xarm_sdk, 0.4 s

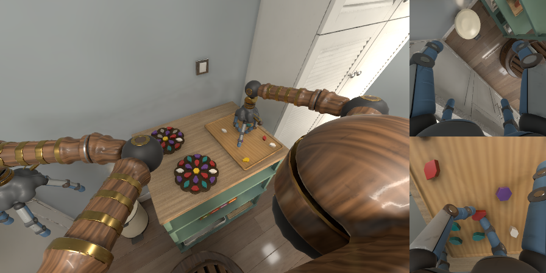R 579 -625 28, 0 0 -100, 79 61 0, 21, tips 0 -20 180, 145 0 159, 0 20 179, -144 0 159. L 604 328 120, 0 0 -100, 0 -100 0, 195, tips 0 110 179, 110 0 179, 0 -110 179, -110 0 179. Base. Head -32 46. Camera 105 -47 712, 59 -37 -72, -53 -85 0
right.set_servo_cartesian([579.0, -625.5, 28.2, -179.9, -0.1, 127.9])
right.set_gripper_position(92)
right.move_thumb(0.0, -20.4, 179.5)
right.move_index(144.9, 0.0, 158.7)
right.move_middle(0.1, 20.3, 179.2)
right.move_ring(-144.2, 0.0, 159.2)
left.set_servo_cartesian([603.8, 328.1, 119.6, -179.9, 0.1, 0.0])
left.set_gripper_position(850)
left.move_thumb(0.0, 109.7, 178.9)
left.move_index(109.8, 0.0, 178.8)
left.move_middle(0.0, -109.8, 178.8)
left.move_ring(-109.8, 0.0, 178.8)
base.move(0.0, 0.0, 0.0)
head.move(-31.9, 46.0)

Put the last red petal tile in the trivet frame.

right.set_servo_cartesian([583.6, -613.8, 56.2, -179.9, -0.2, 130.3])
right.set_gripper_position(27)
right.move_thumb(0.0, -18.6, 178.5)
right.move_index(139.2, 0.0, 163.0)
right.move_middle(0.1, 17.8, 177.7)
right.move_ring(-140.2, 0.0, 161.8)
left.set_servo_cartesian([603.8, 328.0, 119.7, -179.9, 0.1, 0.0])
